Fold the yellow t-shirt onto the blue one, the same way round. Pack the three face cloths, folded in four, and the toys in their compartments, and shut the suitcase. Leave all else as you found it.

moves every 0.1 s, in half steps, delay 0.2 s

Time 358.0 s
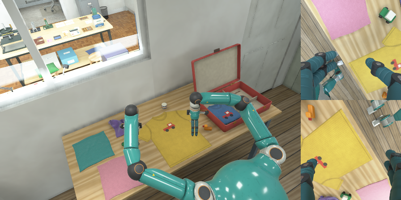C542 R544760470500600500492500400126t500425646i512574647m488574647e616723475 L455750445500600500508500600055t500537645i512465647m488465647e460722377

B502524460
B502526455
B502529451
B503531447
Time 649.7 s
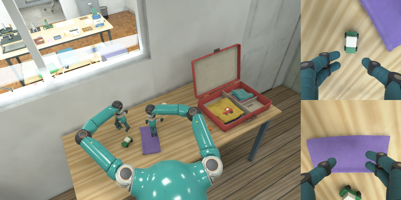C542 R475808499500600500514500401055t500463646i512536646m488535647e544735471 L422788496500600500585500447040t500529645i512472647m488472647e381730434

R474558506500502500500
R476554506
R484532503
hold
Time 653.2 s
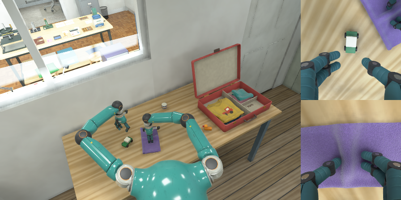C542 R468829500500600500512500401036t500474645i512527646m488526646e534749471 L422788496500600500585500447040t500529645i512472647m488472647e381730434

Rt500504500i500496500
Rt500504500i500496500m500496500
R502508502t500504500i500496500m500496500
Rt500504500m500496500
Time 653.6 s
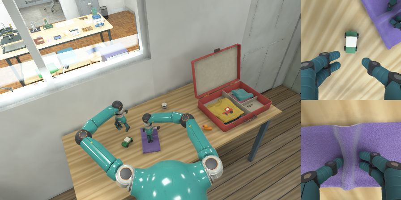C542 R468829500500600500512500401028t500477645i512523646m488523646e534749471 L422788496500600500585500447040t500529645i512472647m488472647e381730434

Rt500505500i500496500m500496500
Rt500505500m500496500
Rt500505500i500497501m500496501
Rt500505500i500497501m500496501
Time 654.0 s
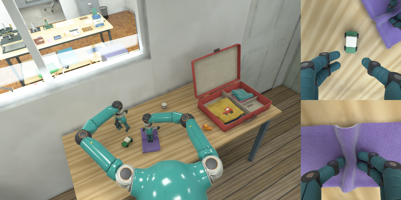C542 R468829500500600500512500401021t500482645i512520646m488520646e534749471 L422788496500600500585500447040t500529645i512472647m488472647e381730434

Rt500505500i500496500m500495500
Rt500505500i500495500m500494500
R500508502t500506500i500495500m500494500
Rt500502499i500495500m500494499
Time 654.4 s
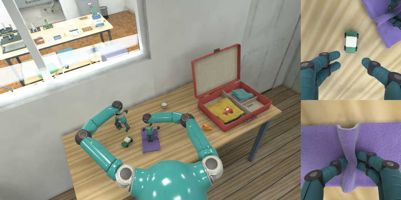C542 R468828500500600500512500401014t500486646i512517647m488517647e534749471 L422788496500600500585500447040t500529645i512472647m488472647e381730434

Ri500494500m500498499
R502508500i500494500
Ri500494499
Rt500507497i500495497m500495498
Rt500519492i500487494m500486495
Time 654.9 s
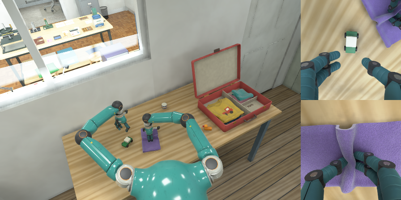C542 R468828500500600500512500401011t500485646i512513647m488514647e534749471 L422788496500600500585500447040t500529645i512472647m488472647e381730434

Rt500528485i500479490m500478491
Rt500529482i500478489m500478489
Rt500528483
R500508502m500479490
hold
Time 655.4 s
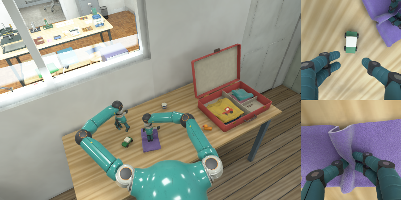C542 R468829500500600500512501401004t500489645i512510645m488511645e534749471 L422788496500600500585500447040t500529645i512472647m488472647e381730434

hold
hold
hold
hold
hold
R500508500
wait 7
R500480500
R502458502
R502446502
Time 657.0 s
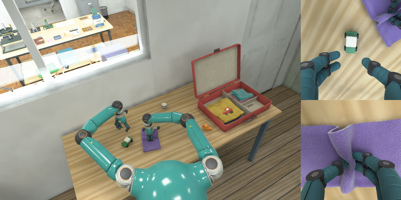C542 R468828500500600500512500401004t500489645i512510645m488511645e534749471 L423788496500600500585500447040t500529645i512472647m488472647e381730434

R500442500498500500500
R500438498
R504436500
R506436500
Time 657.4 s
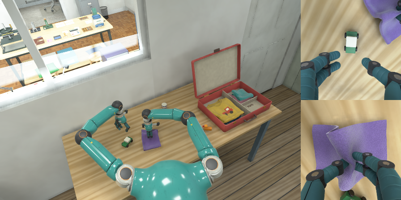C542 R468814500500600500512500401004t500489645i512510645m488511645e536742471 L422788496500600500585500447040t500529645i512472647m488472647e381730434

R506436500
R508440497
R508442497
R510450499
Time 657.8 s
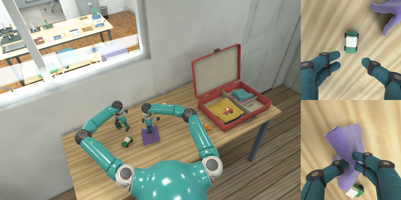C542 R469802500500600500512500401004t500489645i512510645m488511645e537736470 L422788496500600500585500447040t500529645i512472647m488472647e381730434

R512456499
R514464497
R516470499
R520472499500502500500
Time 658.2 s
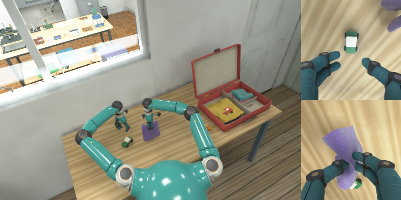C542 R472791500500600500512500401004t500489645i512510645m488511645e540730469 L422788496500600500585500447040t500529645i512472647m488472647e381730434

R524472498
R528470498
R532472496500502500500
R538474498
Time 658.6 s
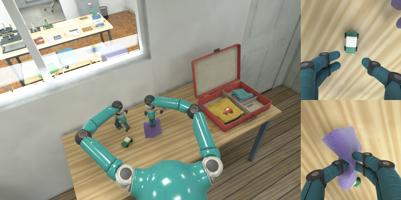C542 R477785500500600500511500401004t500489645i512510645m488511645e544727468 L422788496500600500585500447040t500529645i512472647m488472647e381730434

R542474497
R544476497498502500500
R548476497
R554478497500502498500
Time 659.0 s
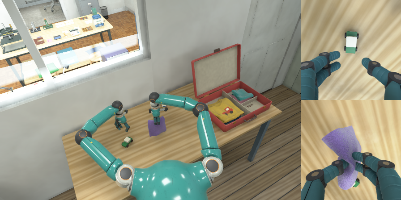C542 R485779499499600500510500401004t500489645i512510645m488511645e552723467 L422788496500600500585499447040t500529645i512472647m488472647e381730434

R556480496
R558480496500502500500e553484487
R562482496e557486484
R566484496500502500500e559490484
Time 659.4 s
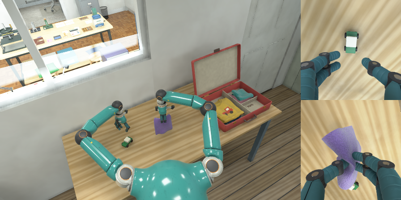C542 R497774498500600500509500400004t500489645i512510645m488511645e563720466 L422788496500600500585499447040t500529645i512472647m488472647e381730434

R570486496
R572486495
R574490495498502498500
R576492495
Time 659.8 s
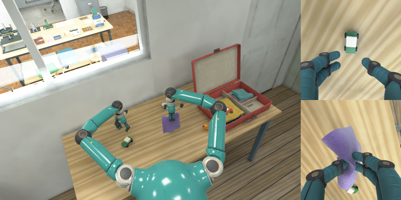C542 R512770497500600500508500400004t500489645i512510645m488511645e576718462 L422788496500600500585499447040t500529645i512472647m488472647e381729434

R580494495500502500500
R584496495500502500500
R580498495
R548498499
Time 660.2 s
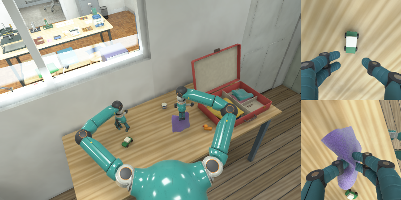C542 R532769496500600500506500400004t500490645i512510645m488511645e594719455 L422788496500600500585499447040t500529645i512472647m488472647e381730434

R514498499
R498500500
R498500500500502500500
hold
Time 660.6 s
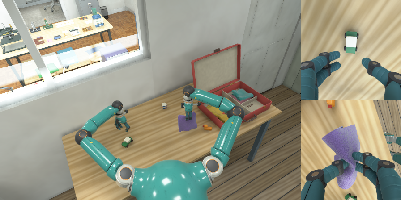C542 R538768496500600500506500400004t500490645i512510645m488511645e599720453 L422788496500600500585500447040t500529645i512472647m488472647e381730434

hold
hold
hold
hold
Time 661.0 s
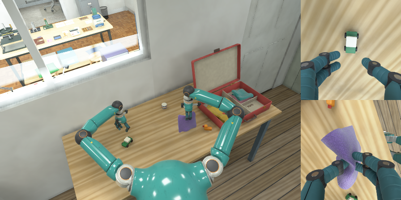C542 R538768496500600500506500400004t500490645i512510645m488511645e599720453 L423788496500600500585500447040t500529645i512472647m488472647e381730434

hold
hold
hold
hold
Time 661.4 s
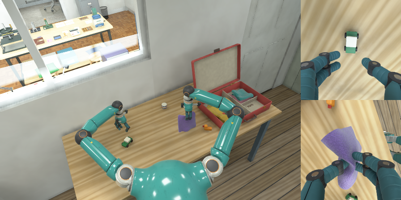C542 R538768496500600500506500400004t500490645i512510645m488511645e599720453 L422788496500600500585500447040t500529645i512472647m488472647e381729434

hold
hold
hold
L502520502t500504500i500496500m500496500
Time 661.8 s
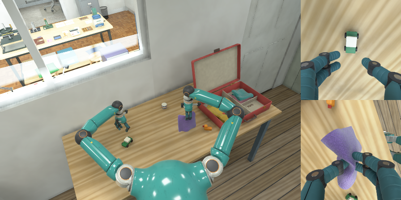C542 R538768496500600500506500400004t500490645i512510645m488511645e599720453 L422788496500600500585500447040t500529645i512472647m488472647e381730434

L502538504t500510500i500490500m500489500
L502544504
L502542504502502500500
L502544504
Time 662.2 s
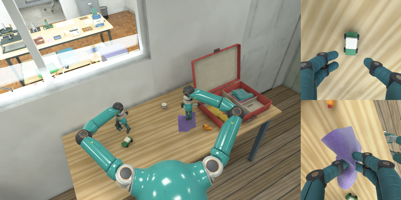C542 R538768496500600500506500400004t500490645i512510645m488511645e599720453 L423794496500600500585500447052t500536645i512466647m488466647e381731435

L502544504
L502544502
L500542502
L500544502
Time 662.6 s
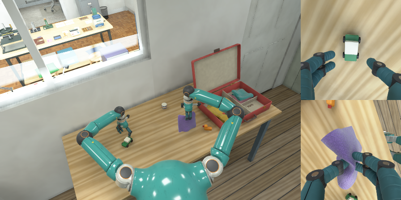C542 R538768496500600500506500400004t500490645i512510645m488511645e599720453 L423804497500600500584500446060t500539645i512462647m488462646e380735437

L500544500
L500544500
L500544500500502500500e502510506
L500544500
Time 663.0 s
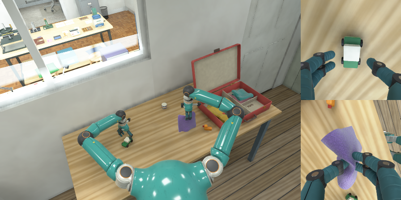C542 R538768496500600500506500400004t500490645i512510645m488511645e599720453 L423813497500600500584500446060t500539645i512462647m488462646e381738438

L500538500
L500524500
L500508500
hold
